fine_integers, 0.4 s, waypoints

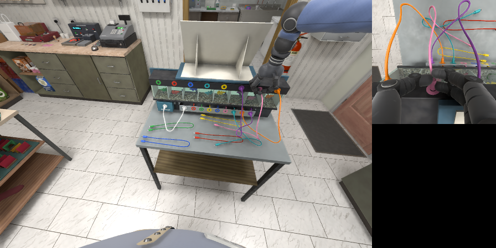R 853 -322 249, 10 0 -99, 5 100 0, 0, tips 0 -14 160, 15 4 161, -15 13 162. Base. Camera 134 3 707, 68 9 -73, 13 -99 -1
85344,-32232,24908,745,30372,15,0,0,-1417,15988,1517,390,16118,-1517,1255,16156,0,0,0

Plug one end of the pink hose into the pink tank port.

85906,-32143,25169,1096,30489,16,0,0,954,14222,1517,-1462,14767,-1517,-884,14809,-2,2,-4
